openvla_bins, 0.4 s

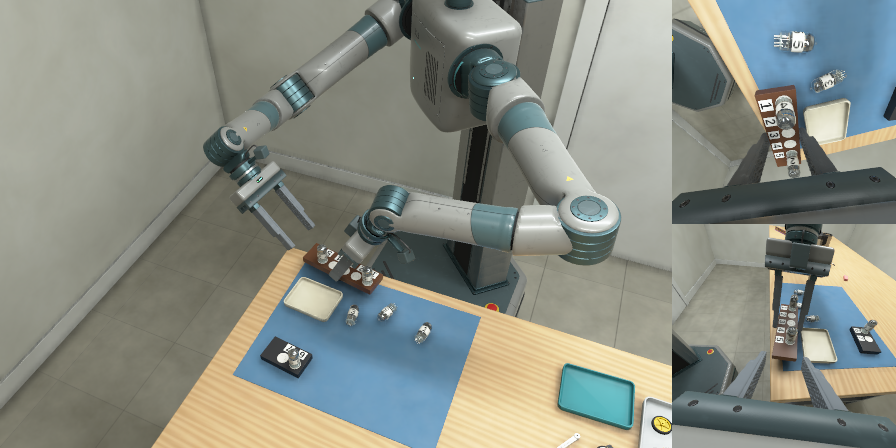R -86 23 1349, 64 76 15, -57 59 -56, 65. L 17 92 1316, -33 47 82, -57 60 -57, 54. Camera 1891, -5 -71 -70

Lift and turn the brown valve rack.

128 128 128 128 128 128 129 128 129 130 128 128 128 84
